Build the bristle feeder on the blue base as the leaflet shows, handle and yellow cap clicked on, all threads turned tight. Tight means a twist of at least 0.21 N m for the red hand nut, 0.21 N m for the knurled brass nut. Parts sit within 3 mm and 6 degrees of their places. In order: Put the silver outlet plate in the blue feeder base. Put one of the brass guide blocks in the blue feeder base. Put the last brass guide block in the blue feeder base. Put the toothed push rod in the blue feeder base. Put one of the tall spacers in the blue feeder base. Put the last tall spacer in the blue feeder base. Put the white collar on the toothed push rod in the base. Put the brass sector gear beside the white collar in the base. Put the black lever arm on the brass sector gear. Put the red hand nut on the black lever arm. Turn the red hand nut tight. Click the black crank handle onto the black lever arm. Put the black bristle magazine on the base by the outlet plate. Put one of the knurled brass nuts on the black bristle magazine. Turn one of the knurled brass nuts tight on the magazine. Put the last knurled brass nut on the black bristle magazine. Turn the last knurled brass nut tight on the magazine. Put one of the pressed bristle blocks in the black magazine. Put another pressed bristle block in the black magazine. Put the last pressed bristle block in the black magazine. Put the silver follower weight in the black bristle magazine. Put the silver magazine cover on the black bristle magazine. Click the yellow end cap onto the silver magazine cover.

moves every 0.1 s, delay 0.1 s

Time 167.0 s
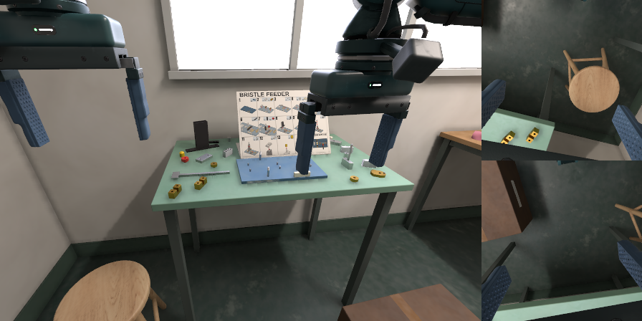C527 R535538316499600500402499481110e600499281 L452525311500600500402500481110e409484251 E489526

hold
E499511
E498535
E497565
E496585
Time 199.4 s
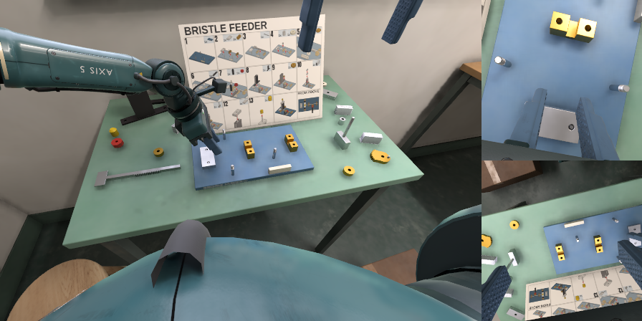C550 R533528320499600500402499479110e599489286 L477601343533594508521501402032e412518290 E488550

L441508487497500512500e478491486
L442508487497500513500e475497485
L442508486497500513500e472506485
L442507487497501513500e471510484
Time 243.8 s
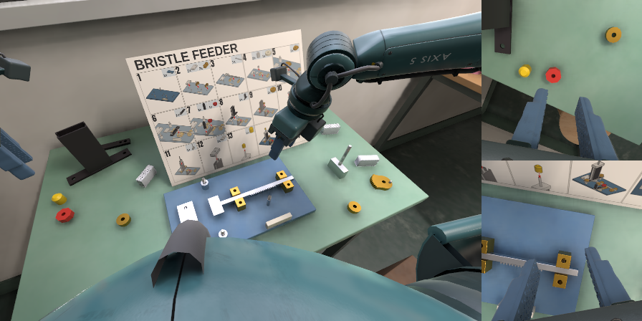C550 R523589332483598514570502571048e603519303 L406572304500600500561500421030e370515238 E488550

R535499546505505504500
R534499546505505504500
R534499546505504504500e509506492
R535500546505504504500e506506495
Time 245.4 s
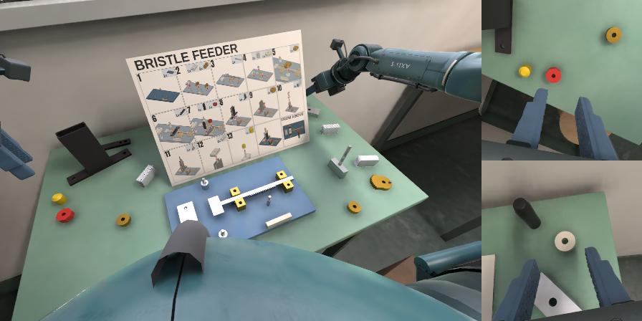C550 R557603413468576557588501547048e596541311 L406572304500600500561500421030e370515238 E488550

R493512513
R496505504502501501500
hold
hold
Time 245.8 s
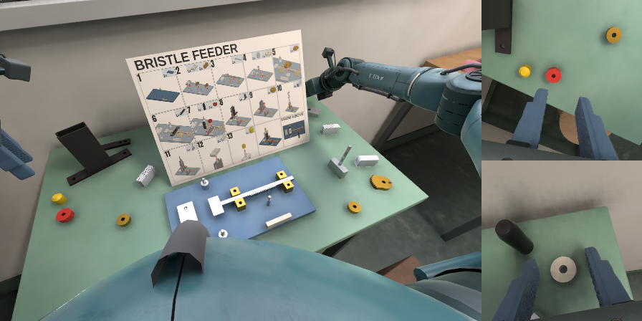C550 R555609420469571563590501543048e589547315 L406572304500600500561500421030e370515238 E488550

R500500500
hold
R499502501
R498507501
R497510501
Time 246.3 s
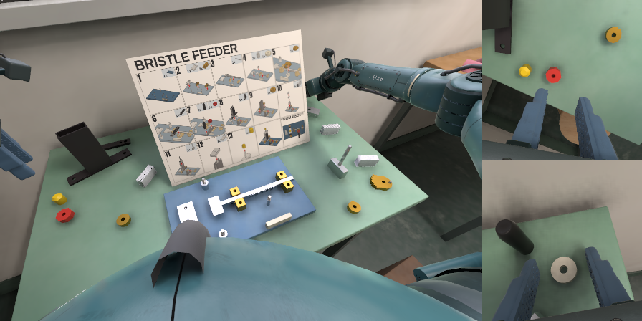C550 R555609420469571563590501543048e589548315 L406572304500600500561500421030e370515239 E488550

R498508501
hold
hold
R500500500
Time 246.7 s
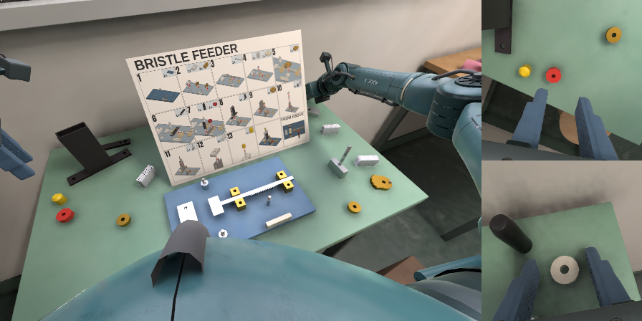C550 R554612420469571563590501543048e587550315 L406572304500600500561500421030e370515239 E488550

R500500500501500500460
R500500500501500500460
R500501500500500500460
R500500500500500500465
R500500500
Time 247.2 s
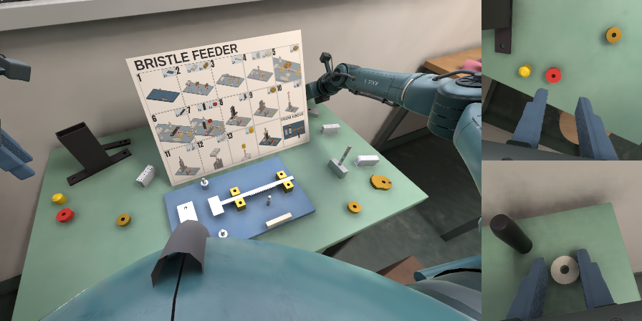C550 R554612420469570564590501543026e587550315 L406572304500600500561500421030e370515239 E488550

hold
R501495500
R501487499499499500500
R507481495500496500500
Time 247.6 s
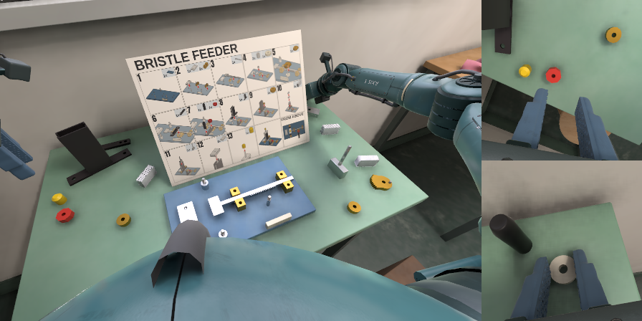C550 R554612420469570564590501543025e588549315 L406572304500600500561500421030e370515238 E488550

R516482486500491500500
R526483478500487500500
R532483472500483501500
R536482470500481501500
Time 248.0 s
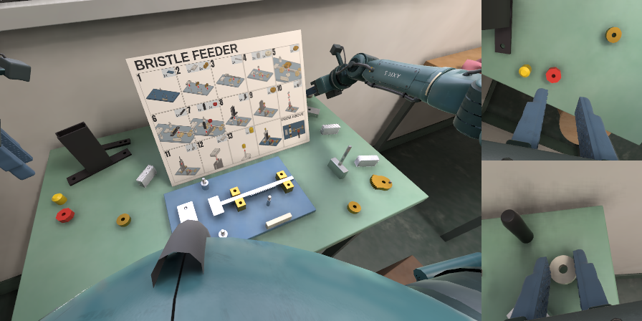C550 R560604415462571560585501553025e596547310 L406572304500600500561500421030e370515238 E488550

R537483469499480500500
R532483468499480500500
R526486468500480501500
R517488468500481501500
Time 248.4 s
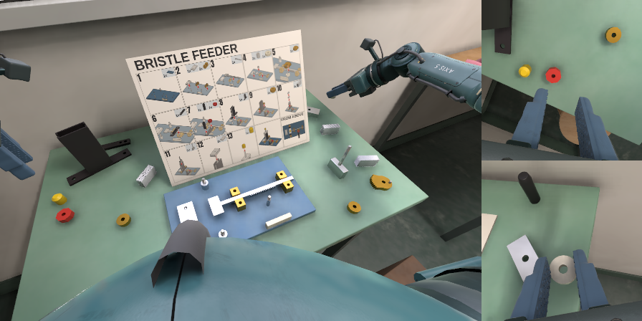C550 R575597403448571548568501573025e607546302 L406572304500600500561500421030e370515238 E488550

R507490469499481500500
R496492469499480500500
R489494469499480500500e506494493
R483497469500481500500
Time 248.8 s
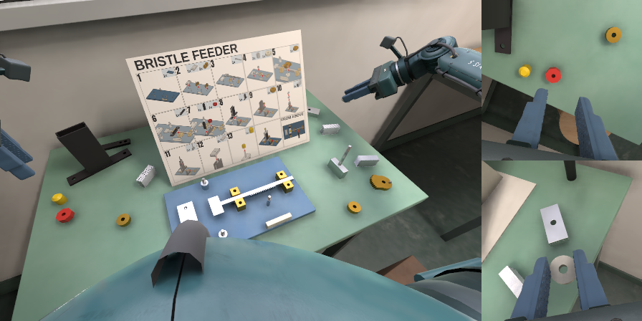C550 R578592390436570532545500589025e612545297 L406572304500600500561500421030e370515239 E488550

R478497469500481500500
R474498469499480501500
R473498469499480501500
R473498469500481500500
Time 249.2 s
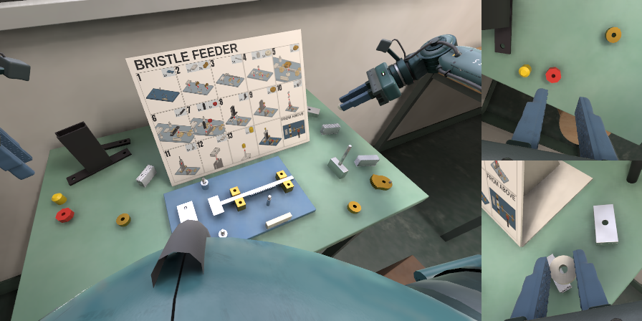C550 R570591377430570513519500598025e615544294 L406572304500600500561500421030e370515239 E488550

R474498469500481500500
R474498469500481500500
R474498470499481500500
R475498470499481500500
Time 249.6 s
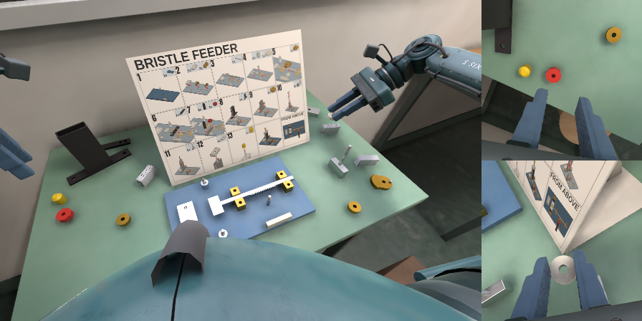C550 R559590364429570494492500600025e615544294 L406572304500600500561500421030e370515239 E488550

R475498470500481501500
R475498469500481501500
R475498469500481500500
R475498470500481500500e493497509
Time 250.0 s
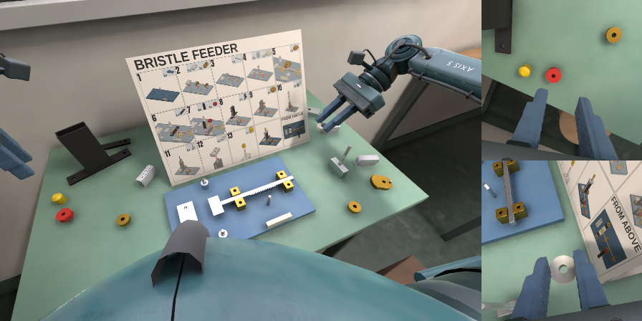C550 R548589351433570475465500594025e614544295 L406572304500600500561500421030e370515239 E488550

R476498470500481500500
R476498470499481500500
R476498470499481500500
R476498471499481500500
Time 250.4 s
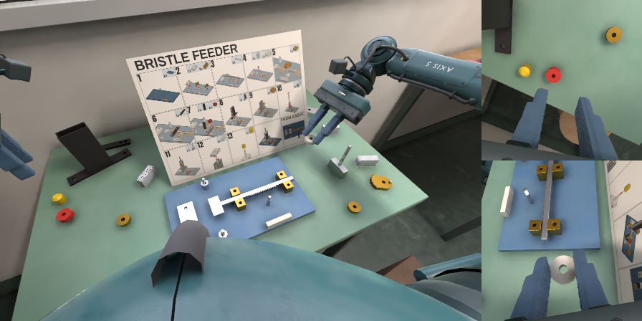C550 R538589338443570458441500581025e611544298 L406572304500600500561500421030e370515239 E488550

R477498471500481501500
R477498471500481501500
R477498471500481500500
R477498471500481500500
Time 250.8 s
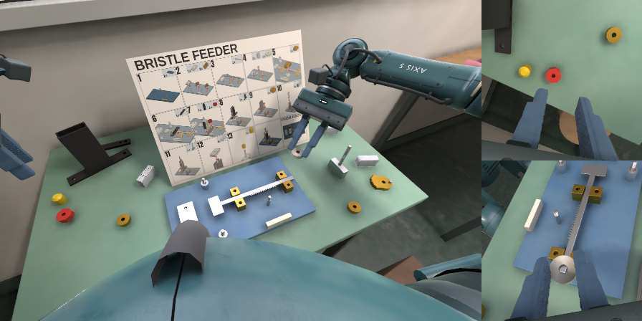C550 R527588324458570442419500559025e604545305 L406572304500600500561500421030e370515239 E488550

R477498471500481500500e480498516
R477498472500481500500
R477498472500481500500
R478502474499482500500
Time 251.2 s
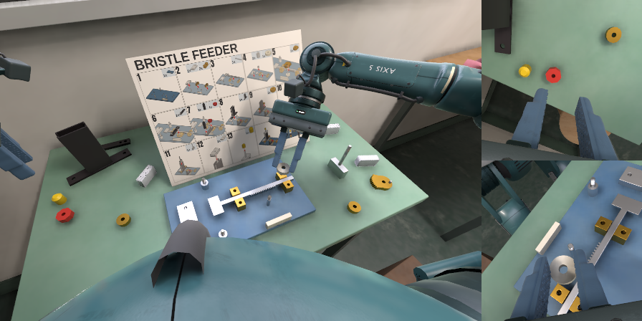C550 R519587314473570434407500538025e598544310 L406572304500600500561500421030e370515239 E488550

R480511476499484500500
R485519482500488501500
R491524489500493501500
R497521495
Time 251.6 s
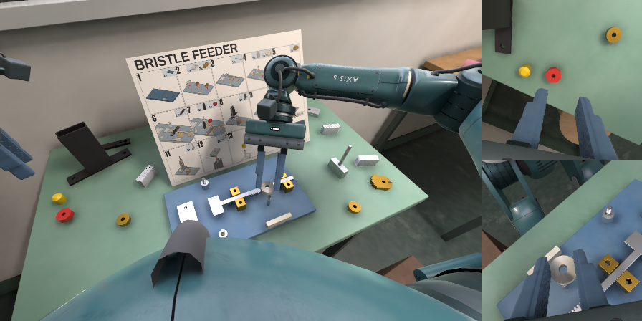C550 R511591304489570429401500515025e588547315 L406572304500600500561500421030e370515238 E488550

R499511499500499500500
R500503500
hold
hold
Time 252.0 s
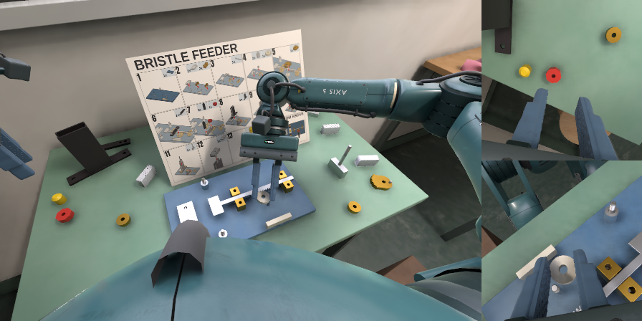C550 R510596302491570429401499512025e586550316 L406572304500600500561500421030e370515238 E488550

R503500503
R507500505
R508500506
R508501506
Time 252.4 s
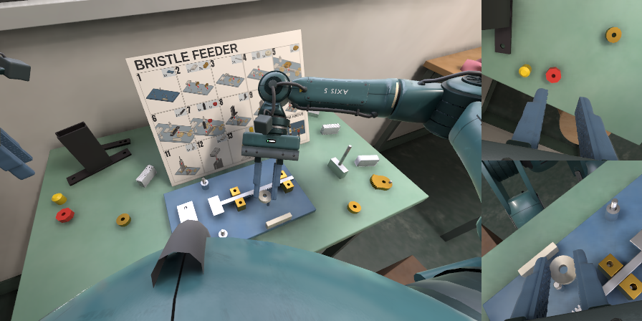C550 R512597304491570429401499512025e587550315 L406572304500600500561500421030e370515238 E488550

R506501505501500499500
R504502503
R501503501
R500505500
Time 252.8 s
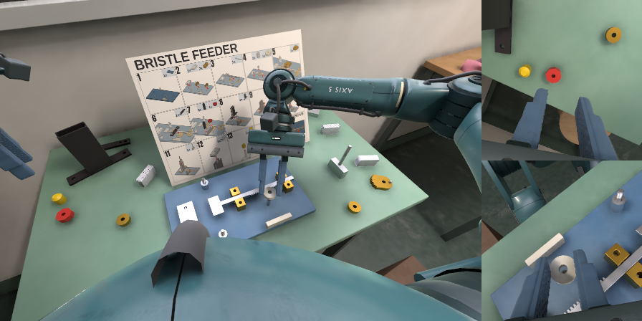C550 R514597305491570430401500513025e588550315 L406572304500600500561500421030e370515238 E488550

R500507500
R500509500
R500512500
R500515500e499503500
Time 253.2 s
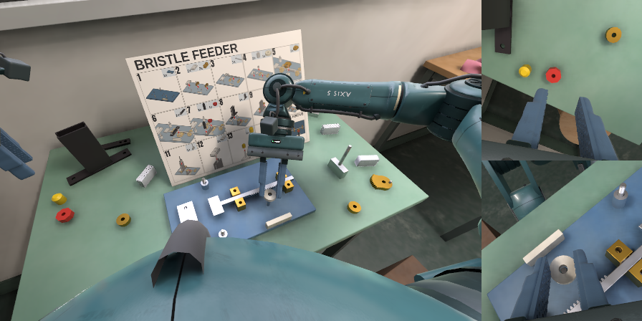C550 R514600305491570430401500513025e588551315 L406572304500600500561500421030e370515238 E488550

R500517500
R500517500
R500514500
R500510500
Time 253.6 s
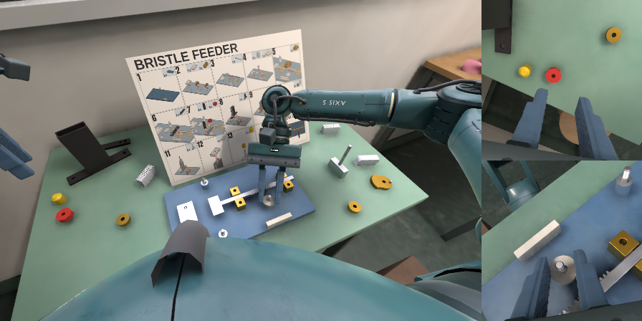C550 R514606305491570429401500513025e587553315 L406572304500600500561500421030e370515238 E488550

hold
hold
R500501500500500500510
hold
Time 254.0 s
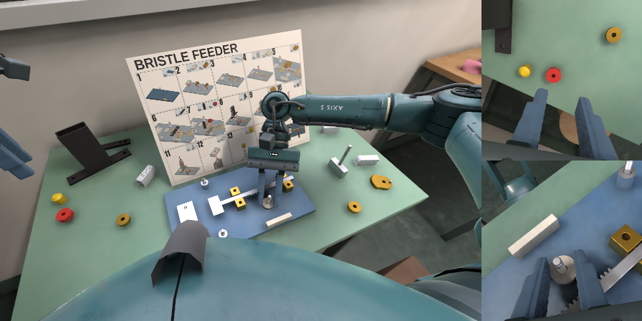C550 R514609305491570430401500513025e587554314 L406572304500600500561500421030e370515239 E488550

hold
hold
R500498500
R501489500
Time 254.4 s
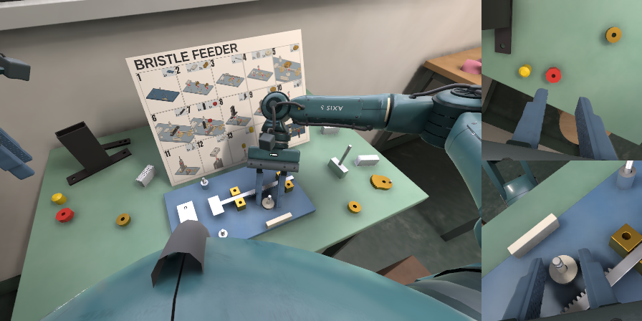C550 R514609305491570430401500512035e587554314 L406572304500600500561500421030e370515238 E488550

R502478501501502500500
R508471502503506500500
R515470504505510499525
R521478506506514498500
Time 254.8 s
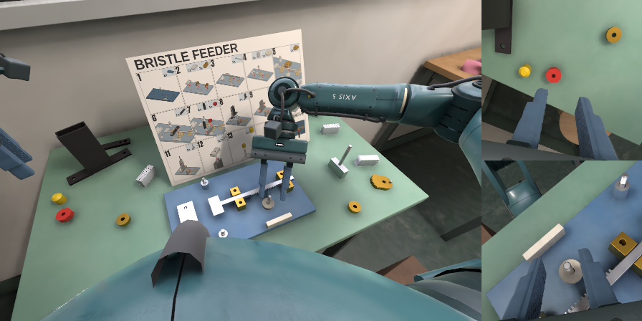C550 R516600306487572432402500518035e590551313 L406572304500600500561500421030e370515238 E488550

R523489506507516498500
R525496506507517498500
R525498507507517497500e532488474
R525499508507517496500
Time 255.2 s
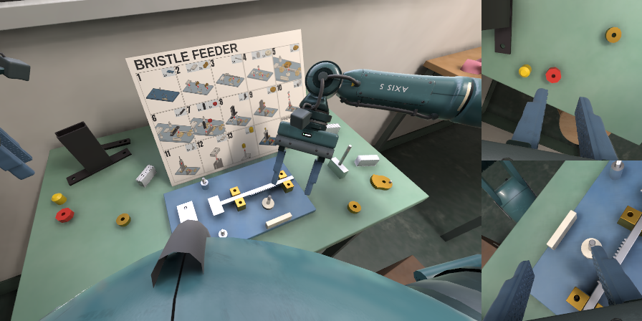C550 R526595309475579444408500540060e604546305 L406572304500600500561500421030e370515238 E488550

R525499508507516496500
R526499507507516496500
R526498507506516495500
R526498507506517494500
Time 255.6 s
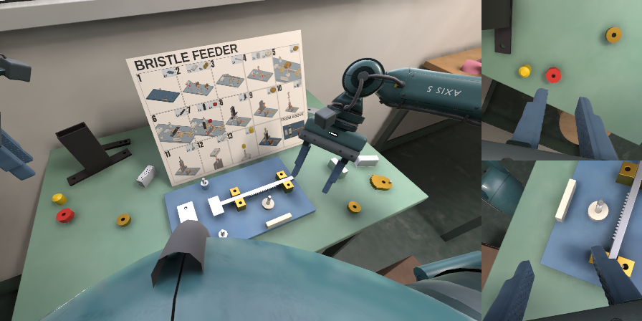C550 R536595312468586459421499561060e615542293 L406572304500600500561500421030e370515238 E488550

R526498507506517494500
R527498507505516494500
R527498508505516494500
R527498508505517493500
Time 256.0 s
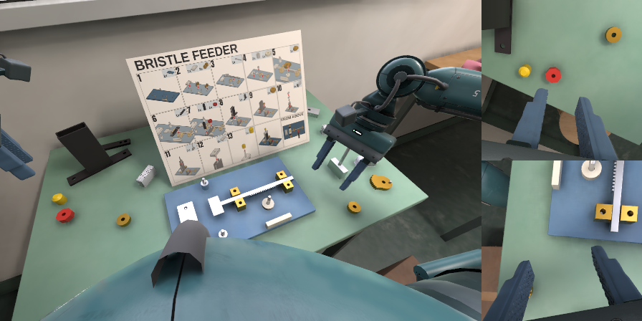C550 R547594315468591474437500578060e623540282 L406572304500600500561500421030e370515239 E488550

R527498507504517493500
R528498506504516493500
R528499506504516493500
R528498506503517492500
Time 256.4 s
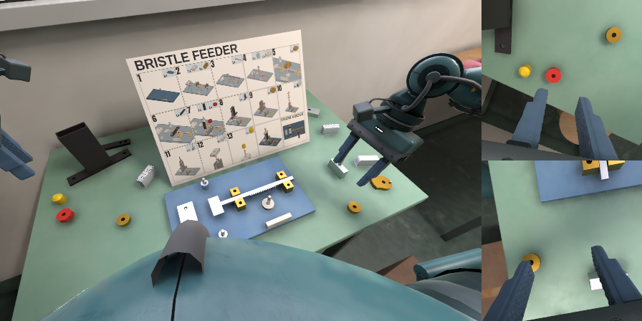C550 R559593318472595487458500591060e627539272 L406572304500600500561500421030e370515238 E488550

R529498506502517492500
R529498506502516492500
R529498506502516492500
R528498506501517492500
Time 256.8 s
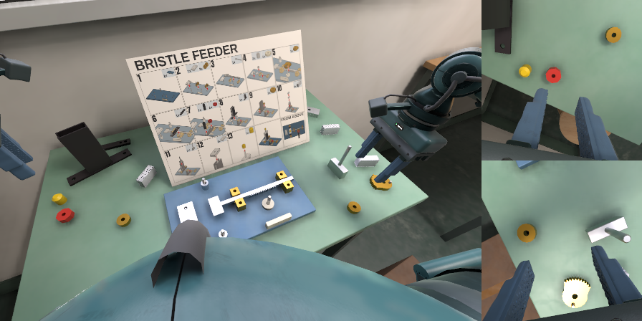C550 R572593321482598497484500599060e630538264 L406572304500600500561500421030e370515239 E488550

R528500506500517492500
R529506505500517492500
R528512504500516492500
R524520503500513493500
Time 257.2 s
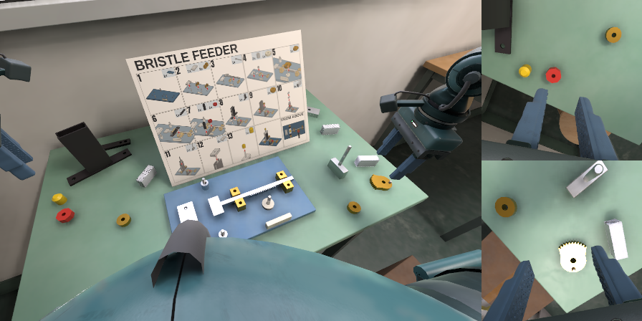C550 R584595323493600500508501600060e631537261 L406572304500600500561500421030e370515239 E488550

R518527503499510494500
R511530502500507497500
R505527501500503498500
R503516500
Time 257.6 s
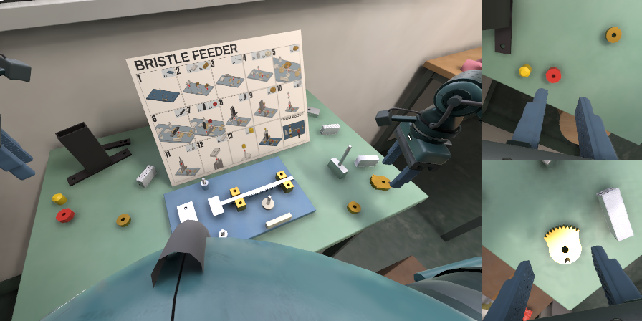C550 R589605324498600499519501598060e630538261 L406572304500600500561500421030e370515238 E488550

hold
hold
hold
hold
R501506501
